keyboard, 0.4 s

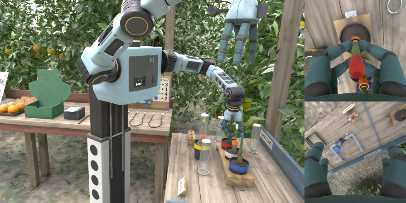R 217 37 605, 0 100 0, 60 0 80, 112, tips 19 -66 131, 19 66 131, -19 66 131, -19 -66 131. L 416 451 1132, 7 98 19, 95 -1 -32, 9, tips 19 13 129, 19 -12 128, -19 -7 128, -19 7 128. Base. Camera 592, 1 25 97, 100 -3 0

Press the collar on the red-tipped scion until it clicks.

R> d1 f1 L> d1 r18 x5 thumb 0 7 2 index 0 -6 2 middle 0 -5 2 ring 0 7 2
